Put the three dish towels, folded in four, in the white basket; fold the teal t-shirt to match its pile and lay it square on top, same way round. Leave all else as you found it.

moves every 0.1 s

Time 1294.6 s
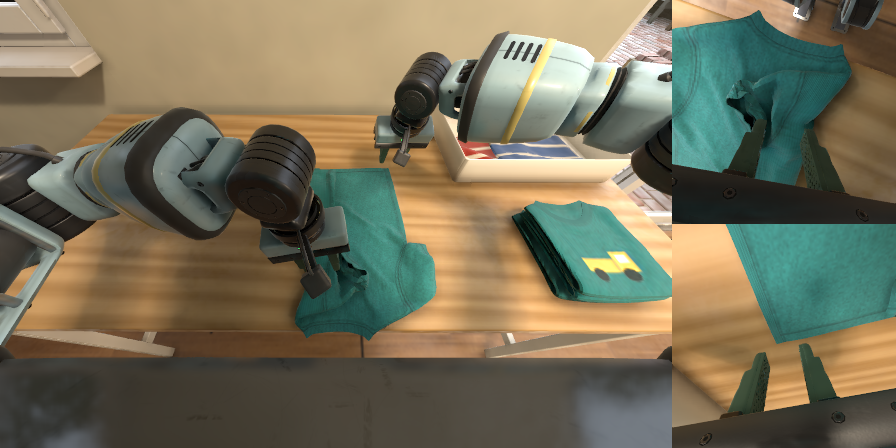C555 R533595364499594534400500498032e591530295 L493593290515599501402515487037e409551293 E500555

L507508494499490506491
L507507494499490506500
L507507494499490507491e519496506
L506508494499491507500
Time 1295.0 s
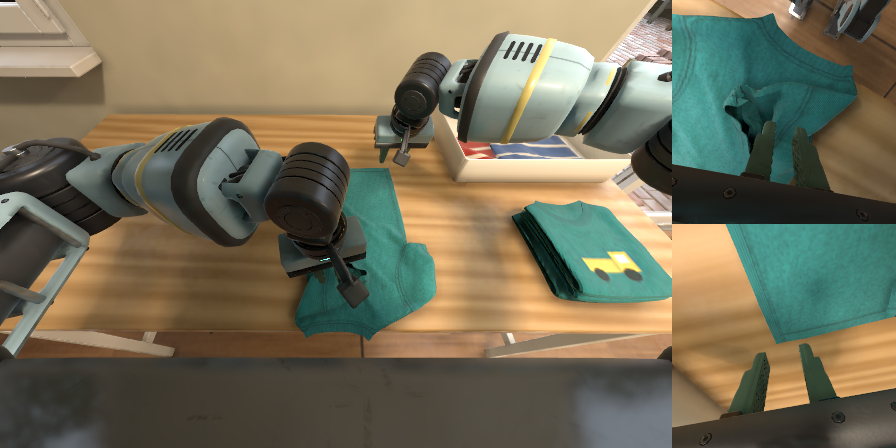C555 R533595364499594534400500498032e591530295 L496596288505600501404505472019e417551296 E500555

L505509495499491506500
L504510496499494504500
L504511497499497502500
L503511498
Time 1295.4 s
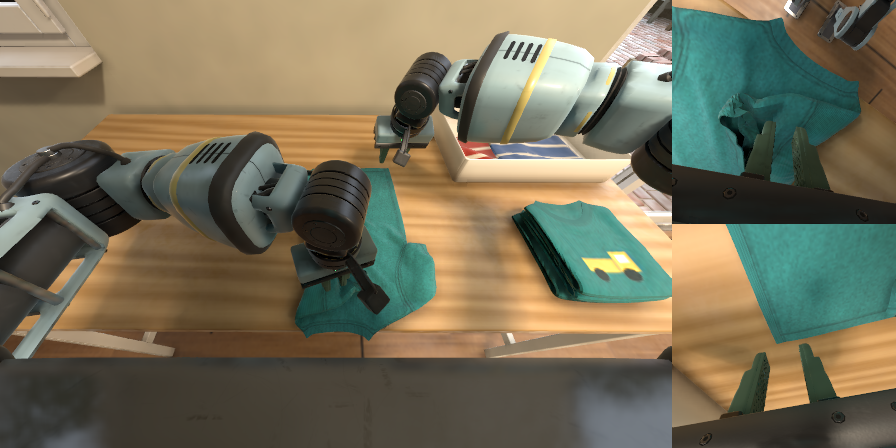C555 R533595364499594534400500498032e591530295 L498601286499600499407499464019e423552297 E500555

L502511499
L501511499
L501509499
L501504500
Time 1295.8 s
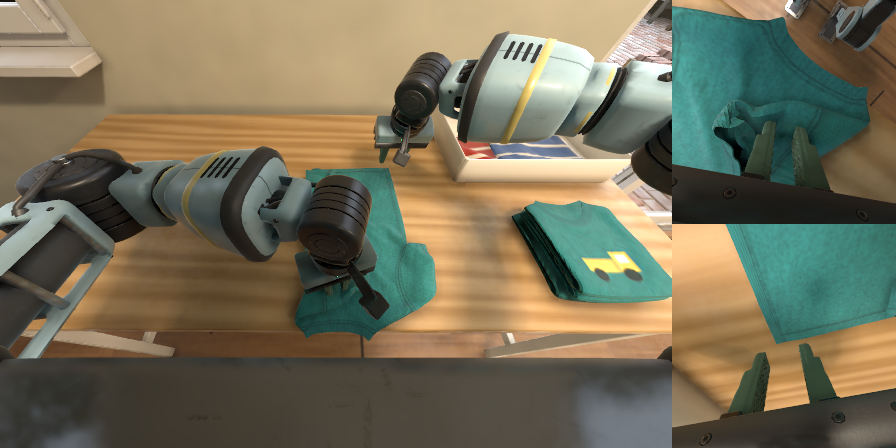C555 R533595364499594534400500498032e591531295 L499605286499600499407499464019e423555296 E500555

hold
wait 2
L500501500
L500502500
L500504500
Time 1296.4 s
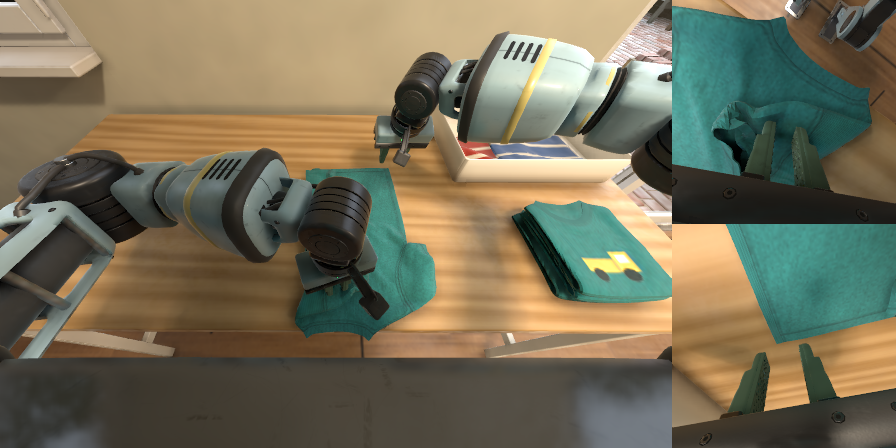C555 R533595364499594534400500498032e591531295 L499606286499600499407499464019e423555296 E500555

L500505500500500499500
L500505500501500499497
L500505500501500500508
L500505500500500500500
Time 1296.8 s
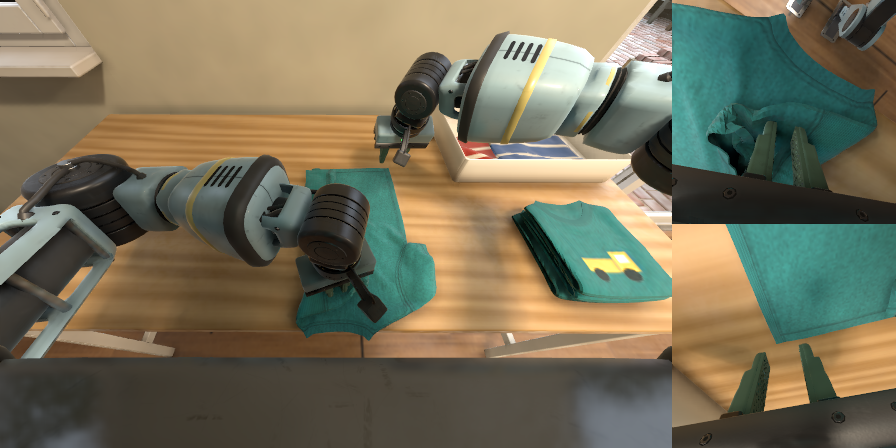C555 R533595364499594534400500498032e591531295 L499608286500600500407500464017e423556296 E500555

L500505500
L500505500
L500504500
L500504500
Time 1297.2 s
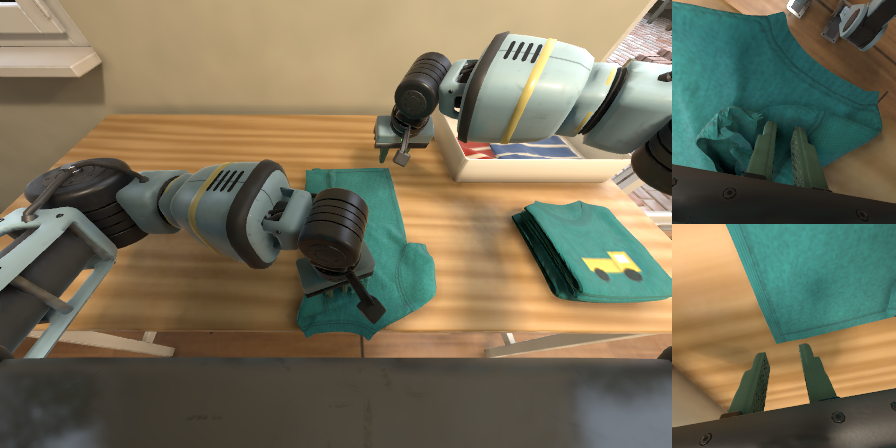C555 R533595364499594534400500498032e591531295 L499609286500600500407500464017e423557296 E500555

L500500500
hold
hold
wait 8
L500501500500500499510
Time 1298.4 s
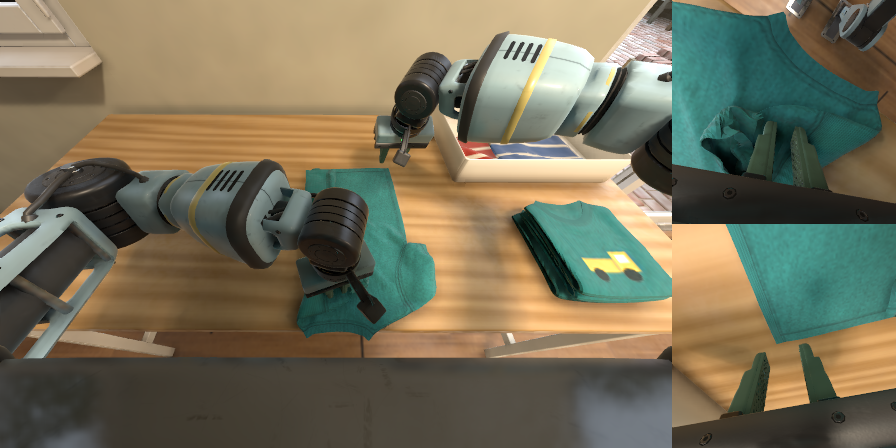C555 R533595364499594534400500498032e591531295 L499609286500600500407500464017e423557296 E500555

L501501500
L501501500500500500500
hold
L500501500500500500510
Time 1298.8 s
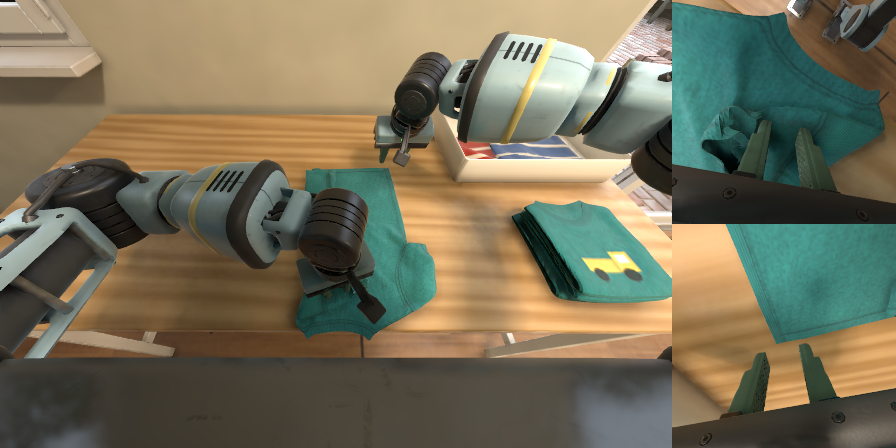C555 R533595364499594534400500498032e591531295 L499609286500600500407500464027e423558296 E500555

hold
hold
hold
L500501500500500500511
